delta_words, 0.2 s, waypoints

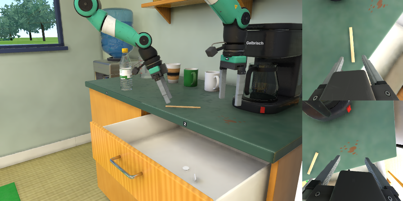R 252 204 728, 0 100 0, 26 0 -97, 80. L 66 249 904, 40 92 -7, -17 0 -98, 59. Base. Camera 286, 0 28 96, 100 1 0

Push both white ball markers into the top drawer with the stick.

R right 0 tipaway 0 L left 18 up 40 away 2 tipaway 0 open 21 B500500500
